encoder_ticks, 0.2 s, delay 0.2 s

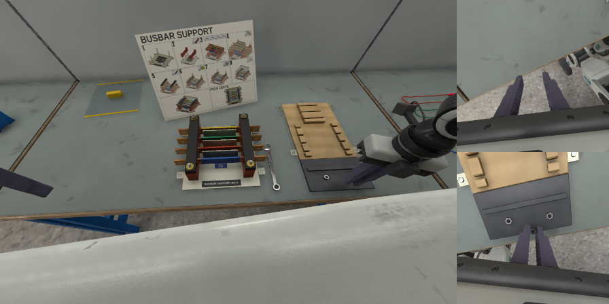R joints 67 102 -80 137 84 -78 -119, 259 -390 40, 0 0 -100, -42 -91 0, 12. L joints 132 91 -119 128 -83 101 15, 310 390 141, 0 0 -100, -39 -92 0, 41. Torso joints 323. Base. Camera 138 -10 469, 52 -7 -85, -14 -99 0
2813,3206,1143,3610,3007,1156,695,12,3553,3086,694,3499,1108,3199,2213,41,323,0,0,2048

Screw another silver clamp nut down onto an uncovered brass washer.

2872,2961,1200,3648,3033,1010,750,0,3552,3087,694,3499,1107,3198,2213,41,324,0,0,2048
